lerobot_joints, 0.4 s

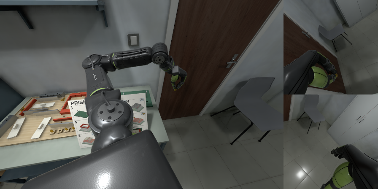R joints 126 92 -81 125 -85 96 -147, 330 -379 1211, 0 0 -100, 100 1 0, 96, tips 15 -12 123, 21 106 124, 4 106 125, -13 107 122, -28 104 102. L joints 84 96 -69 126 82 -64 26, 398 375 1106, 8 -1 -100, -99 13 -8, 0, tips 14 -39 124, 23 -49 124, 6 -58 125, -10 -43 56, -22 -42 51. Torso joints 458. Base. Head 66 43. Camera 54 76 1433, 30 67 -68, 91 -41 0
{"right_j1.pos": 126.1, "right_j2.pos": 92.4, "right_j3.pos": -80.7, "right_j4.pos": 125.1, "right_j5.pos": -84.9, "right_j6.pos": 96.5, "right_j7.pos": -147.2, "right_grip.pos": 100, "right_thumb_x.pos": 15.0, "right_thumb_y.pos": -12.0, "right_thumb_z.pos": 123.1, "right_index_x.pos": 21.1, "right_index_y.pos": 105.7, "right_index_z.pos": 124.2, "right_middle_x.pos": 4.0, "right_middle_y.pos": 106.3, "right_middle_z.pos": 125.3, "right_ring_x.pos": -12.5, "right_ring_y.pos": 106.7, "right_ring_z.pos": 121.6, "right_little_x.pos": -28.1, "right_little_y.pos": 104.4, "right_little_z.pos": 102.2, "left_j1.pos": 84.4, "left_j2.pos": 96.0, "left_j3.pos": -68.5, "left_j4.pos": 126.3, "left_j5.pos": 82.2, "left_j6.pos": -64.3, "left_j7.pos": 26.3, "left_grip.pos": 0, "left_thumb_x.pos": 14.4, "left_thumb_y.pos": -39.1, "left_thumb_z.pos": 123.9, "left_index_x.pos": 22.7, "left_index_y.pos": -49.4, "left_index_z.pos": 123.7, "left_middle_x.pos": 6.0, "left_middle_y.pos": -58.0, "left_middle_z.pos": 124.8, "left_ring_x.pos": -9.9, "left_ring_y.pos": -43.2, "left_ring_z.pos": 55.8, "left_little_x.pos": -21.7, "left_little_y.pos": -41.6, "left_little_z.pos": 50.9, "t1.pos": 458.5, "forward.pos": 0.0, "left.pos": 0.0, "turn_left.pos": 0.0, "pan.pos": 65.9, "tilt.pos": 43.1}

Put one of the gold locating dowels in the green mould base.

{"right_j1.pos": 126.1, "right_j2.pos": 92.3, "right_j3.pos": -80.6, "right_j4.pos": 125.1, "right_j5.pos": -84.9, "right_j6.pos": 96.5, "right_j7.pos": -147.2, "right_grip.pos": 100, "right_thumb_x.pos": 14.9, "right_thumb_y.pos": -12.0, "right_thumb_z.pos": 123.1, "right_index_x.pos": 21.1, "right_index_y.pos": 105.6, "right_index_z.pos": 124.3, "right_middle_x.pos": 3.9, "right_middle_y.pos": 106.3, "right_middle_z.pos": 125.3, "right_ring_x.pos": -12.6, "right_ring_y.pos": 106.7, "right_ring_z.pos": 121.6, "right_little_x.pos": -28.2, "right_little_y.pos": 104.3, "right_little_z.pos": 102.2, "left_j1.pos": 81.4, "left_j2.pos": 104.4, "left_j3.pos": -77.6, "left_j4.pos": 122.3, "left_j5.pos": 73.4, "left_j6.pos": -55.0, "left_j7.pos": 30.9, "left_grip.pos": 0, "left_thumb_x.pos": 14.3, "left_thumb_y.pos": -53.1, "left_thumb_z.pos": 118.9, "left_index_x.pos": 21.9, "left_index_y.pos": -46.8, "left_index_z.pos": 122.6, "left_middle_x.pos": 5.5, "left_middle_y.pos": -46.0, "left_middle_z.pos": 118.8, "left_ring_x.pos": -10.1, "left_ring_y.pos": -43.5, "left_ring_z.pos": 55.6, "left_little_x.pos": -21.1, "left_little_y.pos": -41.0, "left_little_z.pos": 50.9, "t1.pos": 458.1, "forward.pos": -0.2, "left.pos": 0.0, "turn_left.pos": 0.0, "pan.pos": 65.9, "tilt.pos": 43.1}
